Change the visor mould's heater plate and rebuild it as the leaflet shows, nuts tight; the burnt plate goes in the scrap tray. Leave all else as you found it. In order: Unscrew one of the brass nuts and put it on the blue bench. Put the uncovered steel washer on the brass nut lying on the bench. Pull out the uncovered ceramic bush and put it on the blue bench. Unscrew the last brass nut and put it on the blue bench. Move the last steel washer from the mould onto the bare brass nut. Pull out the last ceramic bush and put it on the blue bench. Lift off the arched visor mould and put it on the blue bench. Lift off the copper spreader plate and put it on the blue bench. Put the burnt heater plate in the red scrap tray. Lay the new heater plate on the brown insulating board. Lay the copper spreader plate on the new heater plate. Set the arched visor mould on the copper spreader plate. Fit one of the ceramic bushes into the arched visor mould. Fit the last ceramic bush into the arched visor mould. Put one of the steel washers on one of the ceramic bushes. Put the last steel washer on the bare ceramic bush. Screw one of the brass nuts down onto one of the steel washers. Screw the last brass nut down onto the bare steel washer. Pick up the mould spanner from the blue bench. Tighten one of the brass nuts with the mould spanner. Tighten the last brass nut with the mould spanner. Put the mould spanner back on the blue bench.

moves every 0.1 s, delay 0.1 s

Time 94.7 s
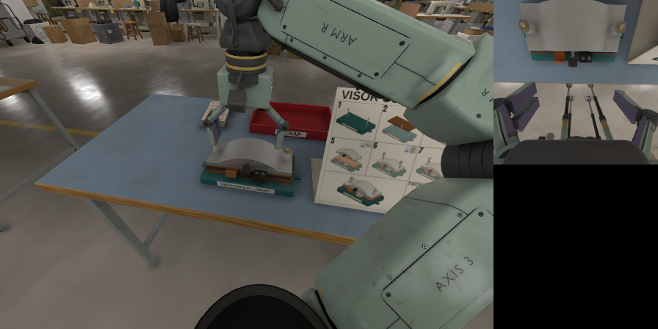C544 R498561331500600500598500482120e569533285 E510544

hold
B501502500
B504506500
B508513500
B512519499
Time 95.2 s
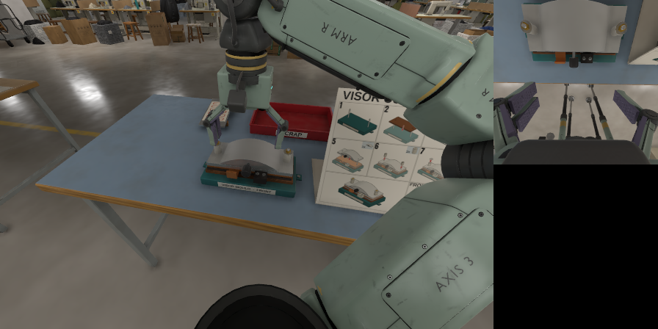C544 R498561331500600500598500482120e569533285 E510544

B516525499
B519531499
B522535499
B525540499
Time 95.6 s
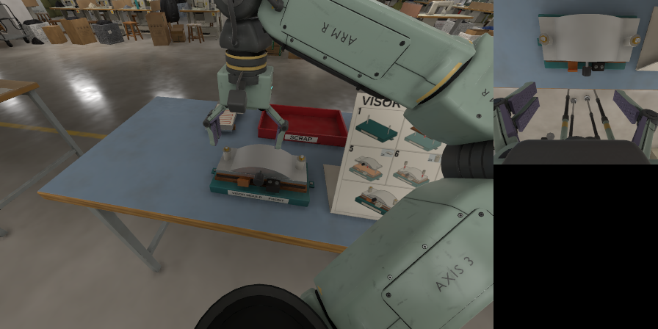C544 R498561330500600500598500482120e570533284 E510544

B527542499
B527543499
B528544499
B528544499
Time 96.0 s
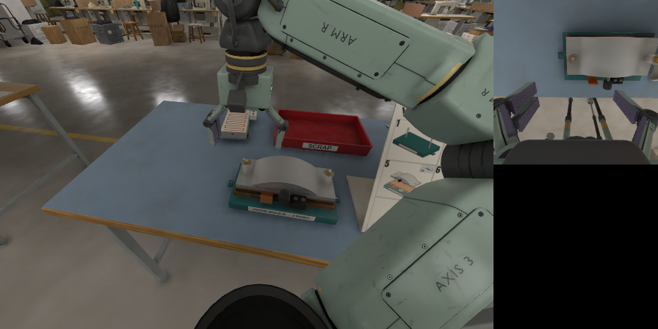C544 R498561330500600500598500482120e571533283 E510544

B527543499
B525540499
B523537499
B520532499
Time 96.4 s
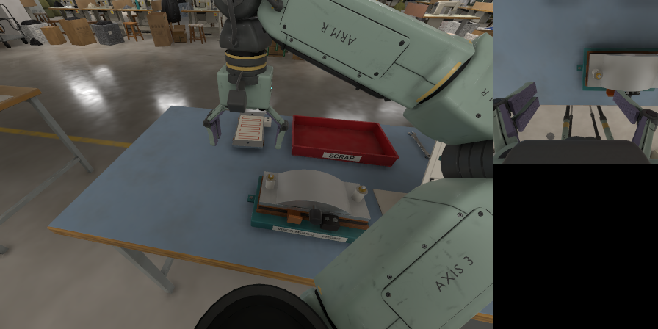C544 R498561331500600500598500482120e571533283 E510544

B517527499
B514521500
B510515500
B505509500
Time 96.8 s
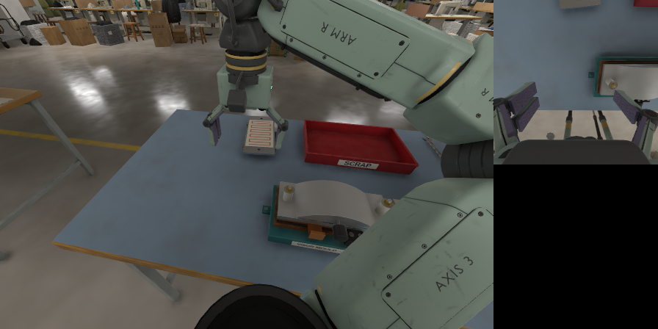C544 R498561330500600500598500482120e569533285 E510544

hold
hold
hold
hold
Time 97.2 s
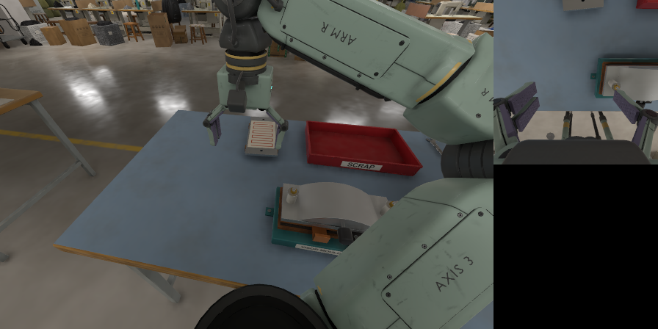C544 R498561330500600500598500482120e569533285 E510544

hold
E499500
E484503
E458509
E433515
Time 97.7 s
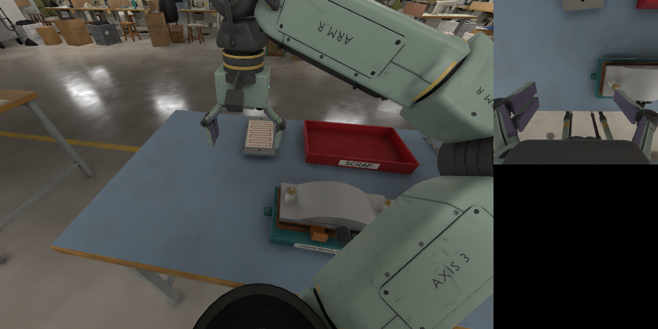C544 R495561330500600500599500485120e568533287 E509544

E422517
E435514
hold
hold
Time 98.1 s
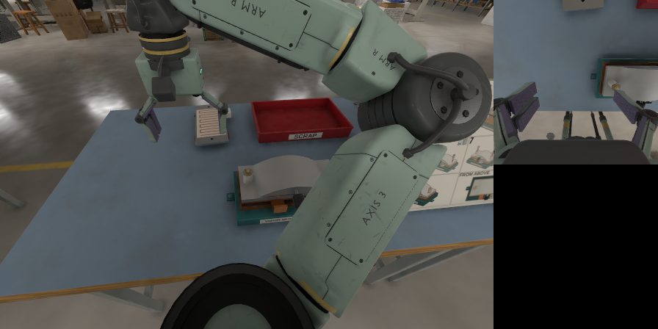C548 R467560326500600500599500514120e549531305 E492547

hold
hold
hold
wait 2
R506500500500506500460
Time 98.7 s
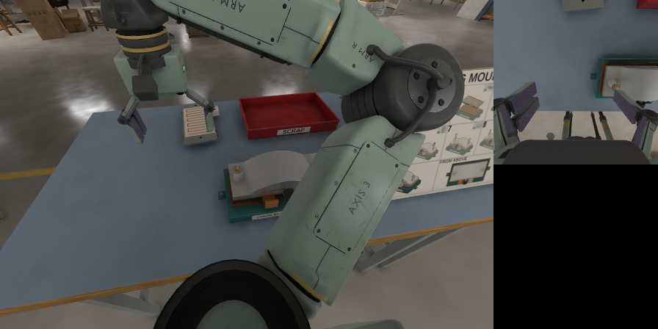C548 R463560325500600500598500517120e546531307 E490548

R513500501500515500460
R526500502500529500460
R536500503500540500460
R545500504500549500460e530501465
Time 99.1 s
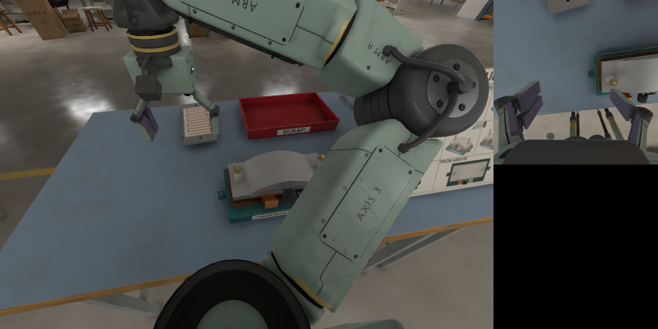C548 R469560325500600500600500497108e550530302 E490548

R549499504500554500465e530509469
R550500504499556500500e529515473
R549500504499556500500e526516475
R549500504500555500500e523516475
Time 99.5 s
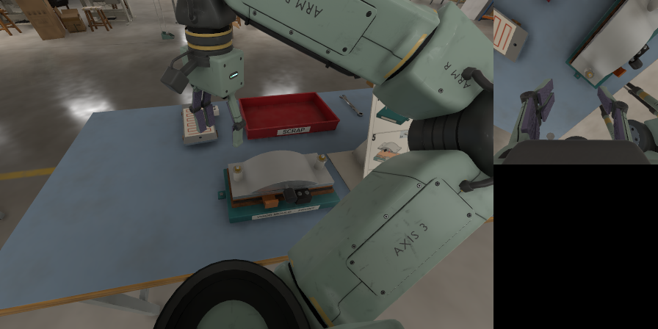C548 R485559327500600500578500438076e562533288 E490548

R550500504500556499500e521513473
R549500503499555499500e518509470
R550500504499557500500e515506469
R549500504500555500500e512505470
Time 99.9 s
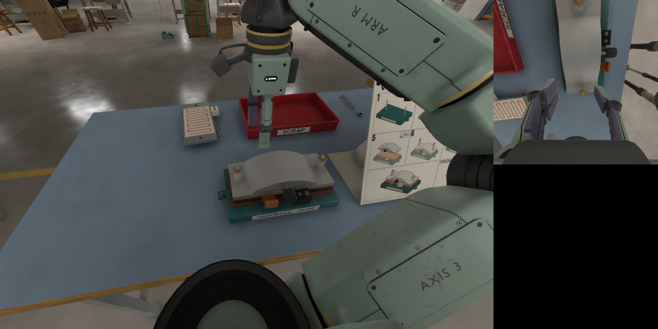C548 R506560328500600500510500401064e571538277 E490548

R550500504500556499500e510503470
R550500504500556499500e508503473
R550501504500555499500e506501475
R544502503500549500500e504501479
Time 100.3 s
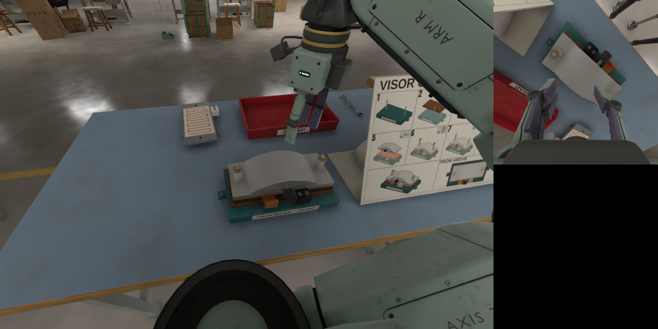C548 R529560330499600500429500430064e576540265 E490548

R537505503500543500500
R523510502500528499500
R512513502500514499500
R504510501500504499500
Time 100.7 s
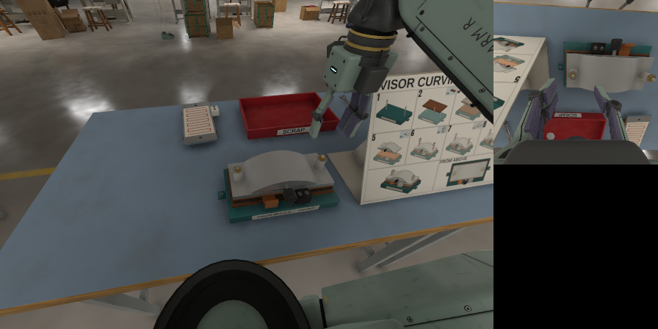C548 R544562331499600500402499482064e577540257 E490548

R501504500500501500500
hold
hold
hold
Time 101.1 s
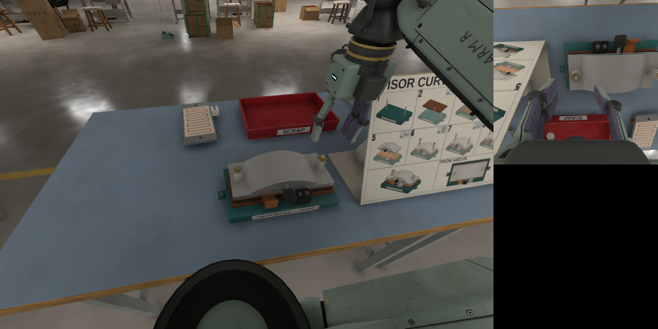C548 R545564331500600500401500486064e578541256 E490548

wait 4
R500506500500499500460
R499512500500499500460
R499519500500499500460e501501493
R499522500500499500462e499496489
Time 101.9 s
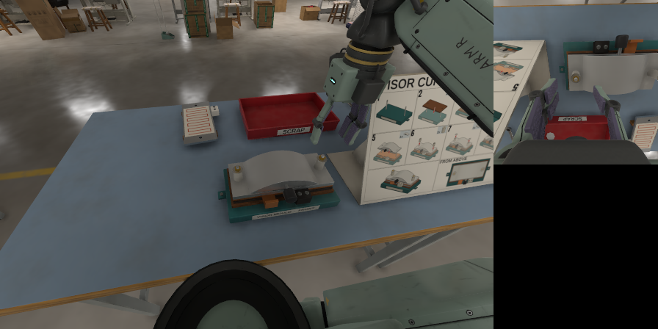C548 R545567331500600500401500485059e578542256 E490548

R499523499500498500500e501500490
R499523499
R500519499
R500513500
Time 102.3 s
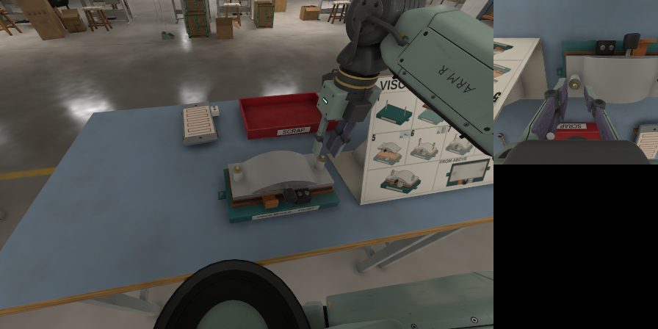C548 R544576331500600500401500483024e579543252 E490548

R500507500
hold
R500500500
R500499500500500500486
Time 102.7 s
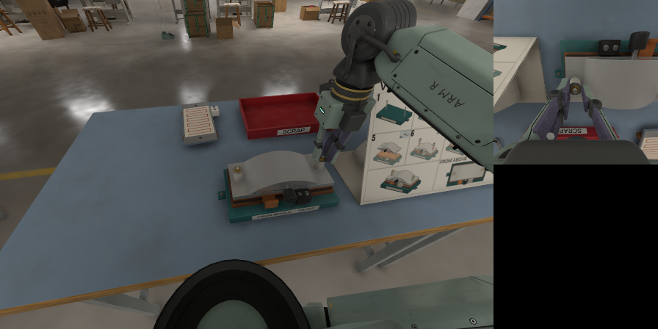C548 R545580331500600500401500483021e580545252 E490548

hold
hold
hold
hold
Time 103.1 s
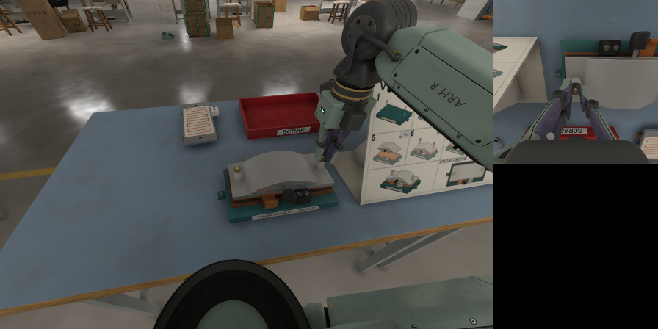C548 R545580331500600500401500483013e579545252 E490548

hold
hold
hold
R499500500500477500500e502506503
R499500500500455500500e502506503
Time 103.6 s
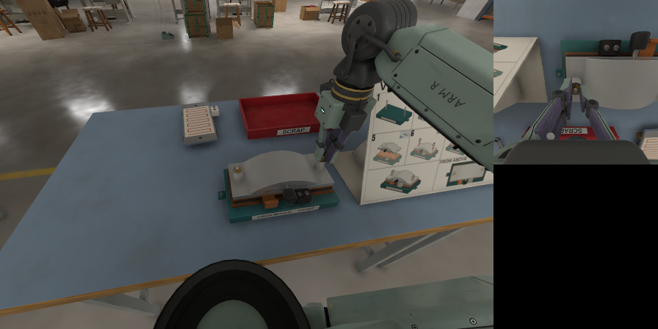C548 R545580331500600500402500481012e579545252 E490548

R500500500500444500500e501502501
R500500500501442500500e501503501
R500500500501443500500e500500499
R500500500500442500500e500501501
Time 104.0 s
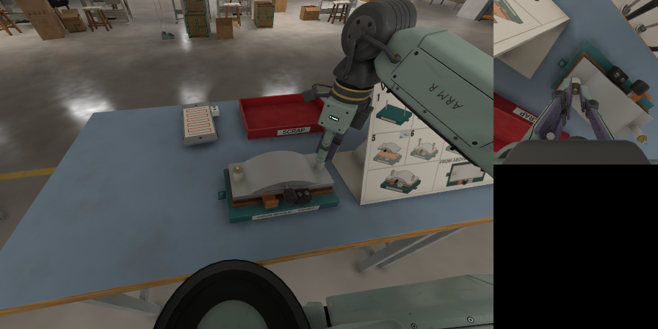C548 R545580331500600500444500417013e580546253 E490548

R500500500500443500500e500500500
R500500500500443500500e499497498
R500500500500443500500e500499499
R500500500500442500500e500500500
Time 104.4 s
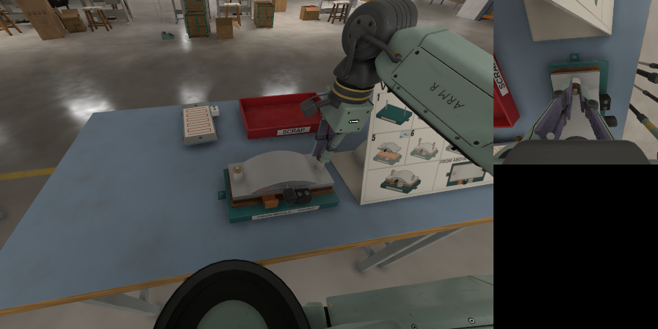C548 R545579331500600500520500402012e580546252 E490548

R500500501500443500500e500500500
R500500501500443500500e501502501
R500500501500444500500e500500500
R500500501500443500500e502506503
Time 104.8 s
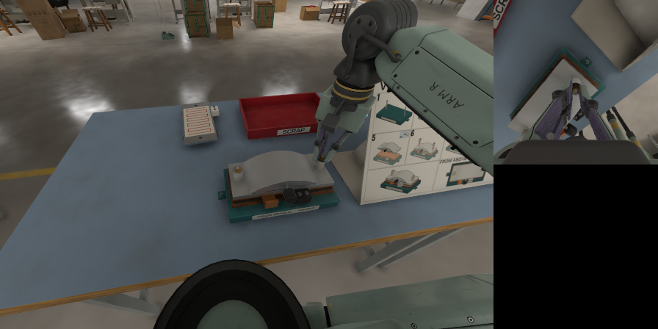C548 R545579331500600500579500439011e580546253 E490548

R500500501501442500500e502506503
R500500501501446500500e502506503
R500500501501464500500
R500500501500489500510
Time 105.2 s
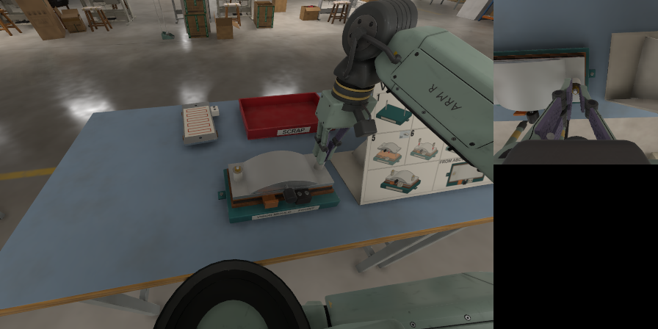C548 R545580331500600500599500513011e581548253 E490548

R500500501500520500508
R500500501500543500500e492478489
R500499500500555500500e492478488
R500499499500557500500e496489493
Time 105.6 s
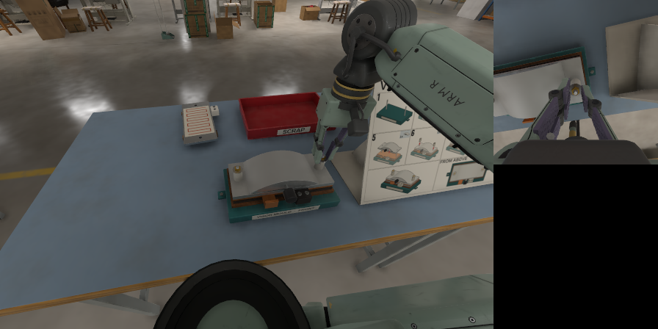C548 R545579331500600500600500496020e579545252 E490548

R500500499500557500500e500499498
R500501499500558500500e501502499
R500500499500557500500e500500499
R500500500500557500500e499498499
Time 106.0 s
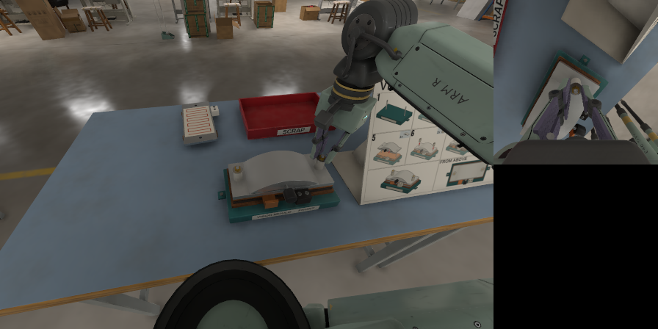C548 R545579331500600500567500426020e578542250 E490548

R500500500500557501500e500500499
R500500500500556501500e501502500
R500500500500557500500e500500500
R499500500500557500500e500501501
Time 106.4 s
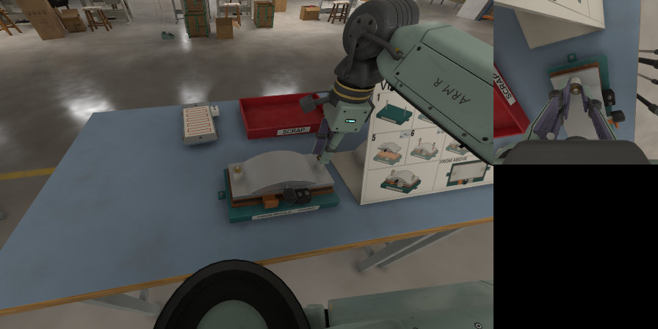C548 R545579331500600500493500400020e578542250 E490548

R499500500500557500500e500500501
R499500500500557500500e501501501
R500500500499557500500e500499501
R500500501500558501500e500501501
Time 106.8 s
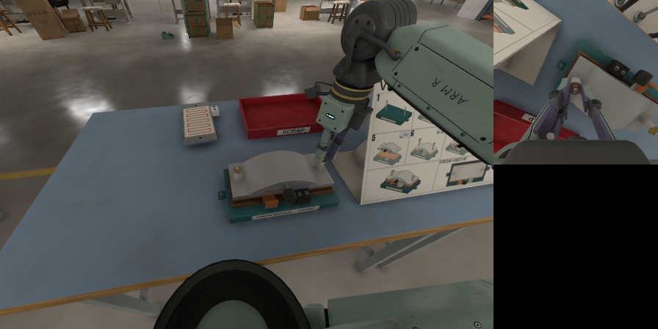C548 R544579331500600500418500443020e578542250 E490548

R500500501500557500500e499499500
R500500501500554500500e500501501
R500500500500534500500e501502501
R500500500500514500500
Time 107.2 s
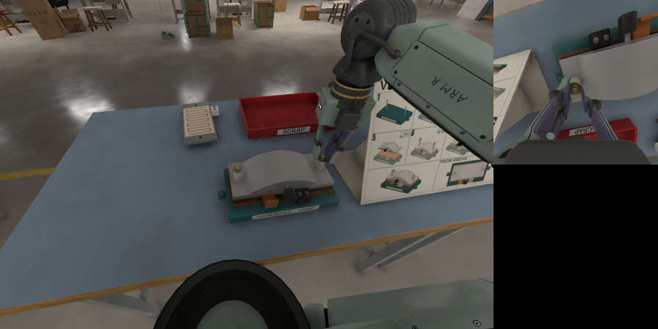C548 R545579331500600500401500515020e578542251 E490548

hold
hold
R500500500500477500488
R500500500500455500500e505513506
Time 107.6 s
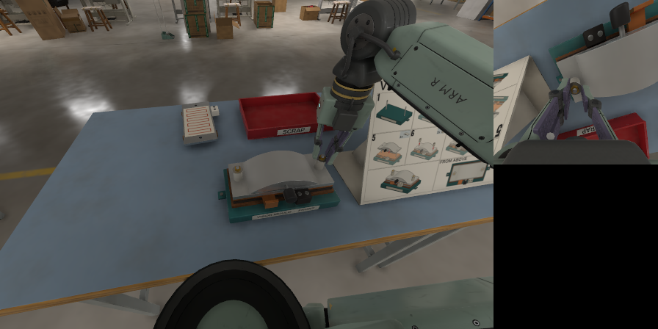C548 R545579331500600500402500519020e579542251 E490548

R500500500500444500500e504511505
R500500499500443500500e501502499
R499499499500443500500e501502500
R500499499500443500500e500500499
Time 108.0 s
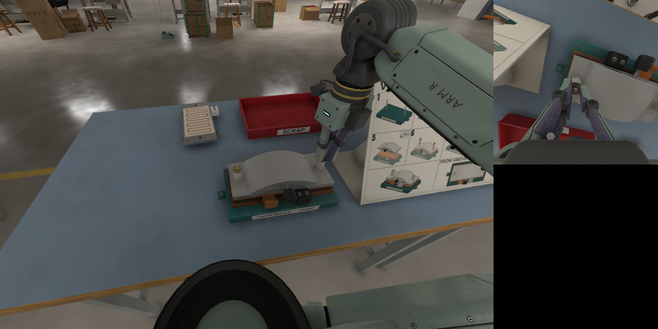C548 R545579331500600500416500445013e580546253 E490548

R500500499500442500500e500499499
R500500499500444500500e499497498
R501500500500444500500e499498499
R501500500500443500500e499498499
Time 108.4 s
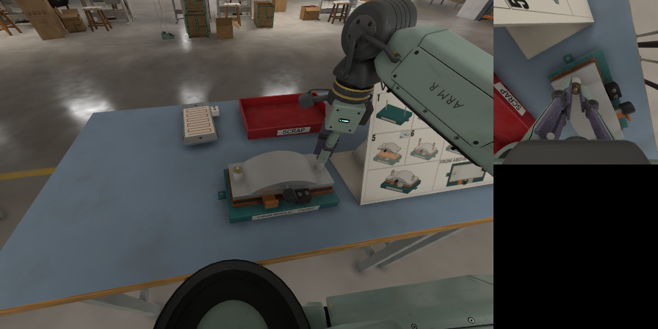C548 R545579331500600500482500402012e580546252 E490548

R501500500500444500500e501502501
R501500500500444500500e500500500
R501500500500442500500e501502501
R501500501501443500500e500500500
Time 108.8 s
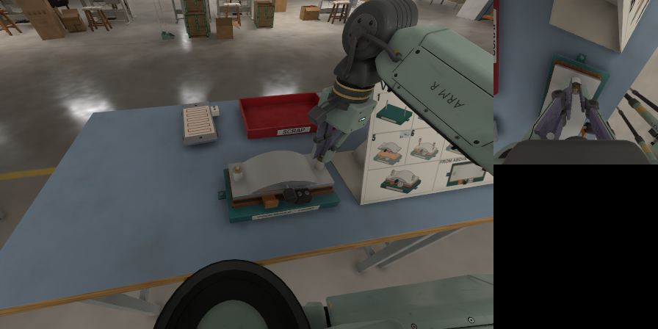C548 R545579331500600500558500419012e580546252 E490548

R501499501501444500500e500500500
R501499501501442500500e500502502
R501499502501443499500
R501500502501447499500e504513508
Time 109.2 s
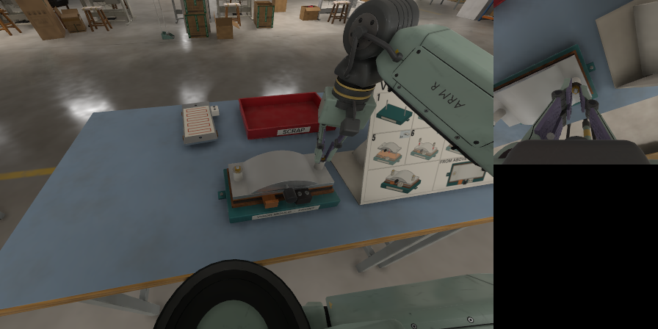C548 R545579331500600500599500486012e580546253 E490548

R501500502501466500500
R501500502501490500510
R500500501500520500507e496488494
R500500501500543500500
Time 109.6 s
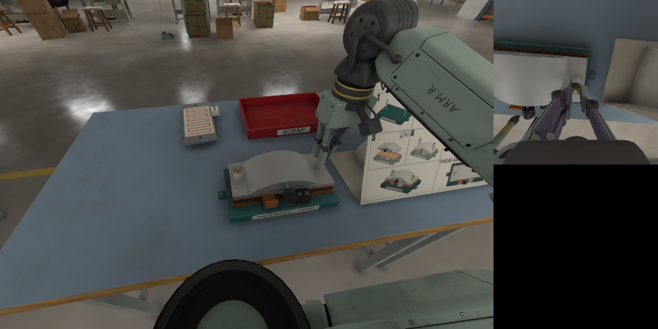C548 R545579331500600500598500522015e581550255 E490548

R500499499500554500500
R500499499500558500500e494484491
R500500500500557500500e498494497
R500501500500557500500e500499499
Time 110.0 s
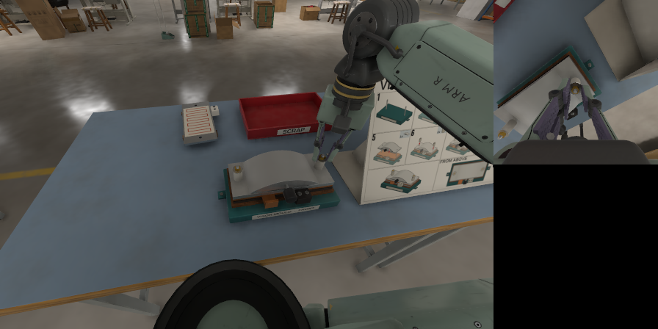C548 R545579331500600500591500458020e578542251 E490548

R500500500500557500500e501501500
R500500499500556500500e501502500
R499500500500557501500e500501500
R499500500500557501500e499499499
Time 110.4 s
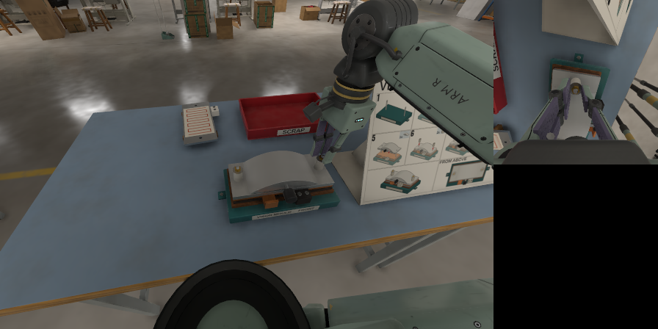C548 R545579331500600500533500406020e579542251 E490548

R499499500500557500500e500500500
R500500500500557500500e501502501
R500501500500558500500e500500500
R500500500500557500500e500500501
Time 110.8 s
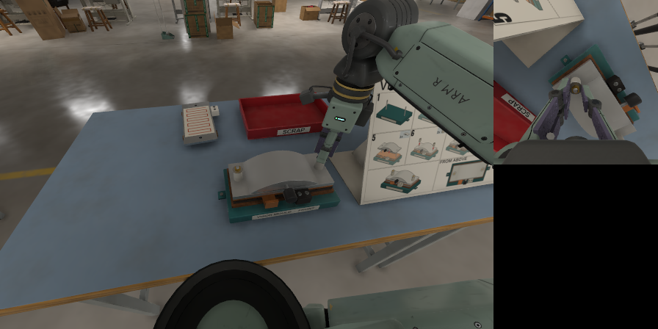C548 R545579331500600500446500416020e578542250 E490548

R499500500499557500500e500499501
R499500501500557501500e500501501
R500500501500556500500e500500500
R500500500500554500500e500500500
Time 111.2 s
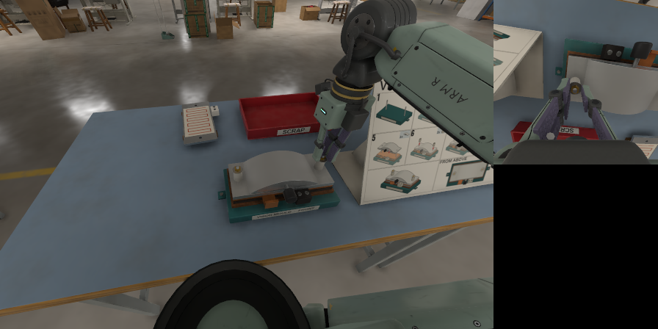C548 R544579331500600500405500470020e578542251 E490548

R500500500500534500500
R500500500500514500500
hold
hold
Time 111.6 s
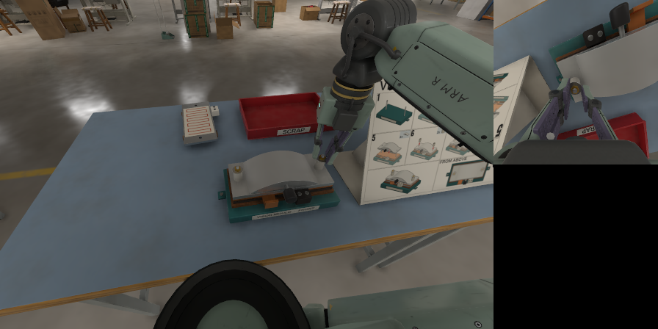C548 R544579331500600500402500521020e578541250 E490548

R500500500500477500488
R500500500500455500500e507519509
R500500500500444500500e505513506
R500500500500443500500e501503501
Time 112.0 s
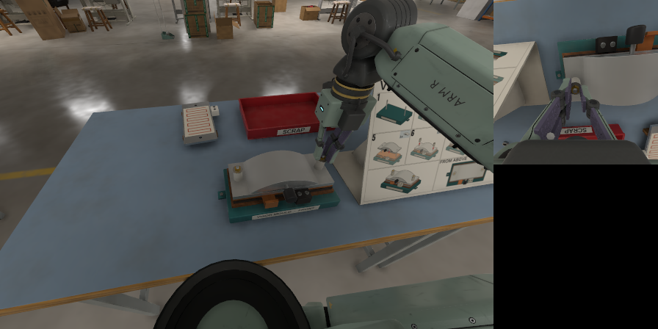C548 R545579331500600500400500491015e580545252 E490548

R499500500500442500500e501502501
R500500500500444500500e500500499
R500500500500442500495e501501500
R500500500500443500500e500500499
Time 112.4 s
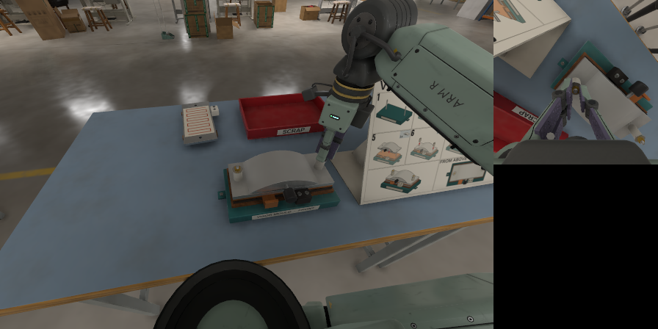C548 R545579331500600500445500416012e580546253 E490548

R500500500500444500500e499496497
R500500500500443500500e500499497
R500500500500444500500e500500499
R500500501500443500500e500500500
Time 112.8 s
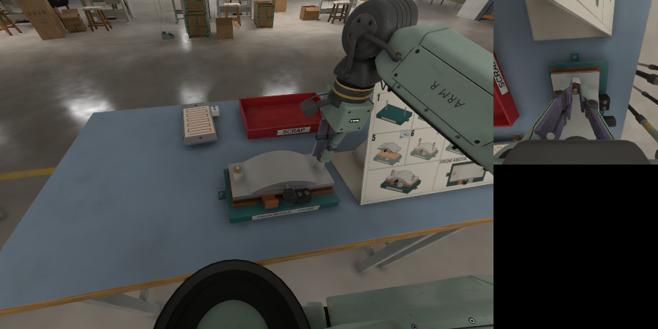C548 R545579331500600500521500402012e580545252 E490548

R500500501500442500500e501502501
R501500501500442500500e500500500
R500500501500443500500e501502501
R500500501500443500500e501501499
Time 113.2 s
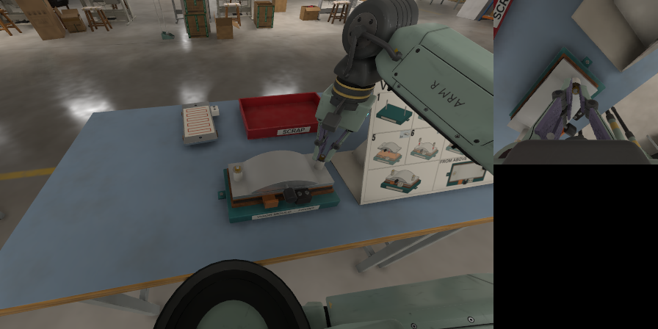C548 R545579331500600500579500439012e580546253 E490548

R500500501501443500500e503509505
R500500501501447500500
R500500501500465500500
R500500501500489500510
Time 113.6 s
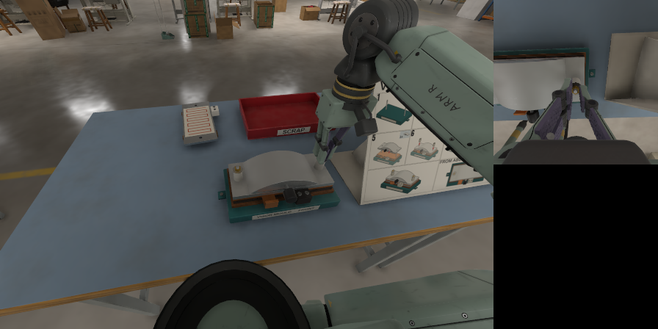C548 R545579331500600500598500521011e581549254 E490548

R500500501500520500508
R500500500500543500500e494479488
R501500499500555500500
R500499499500557500500
